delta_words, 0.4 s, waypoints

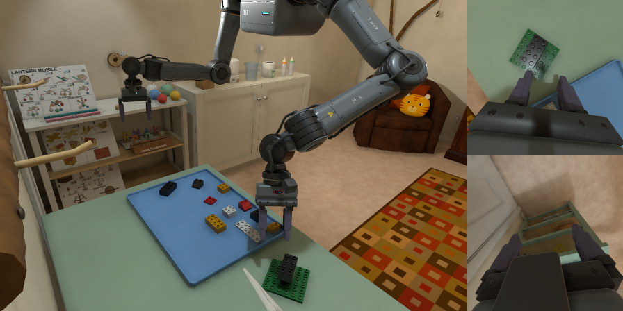R -397 415 1157, -2 100 -7, 90 5 44, 94. L 111 486 546, -1 91 -42, -100 0 1, 47. Base. Camera 1357, 1 45 89, 100 -2 0

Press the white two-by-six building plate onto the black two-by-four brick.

R right 0 L left 38 down 7 away 72 ccw 26 B500500500
